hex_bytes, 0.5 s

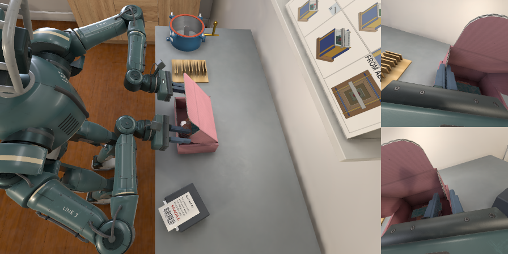R 52 647 303, 95 32 5, 4 4 -100, 26. L 52 646 505, 94 32 13, 14 -2 -99, 2. Base. Camera 795, 9 88 46, 100 -10 0

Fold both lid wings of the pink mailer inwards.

84198F67E8BD585A9BC49800800800800800800F81800800800
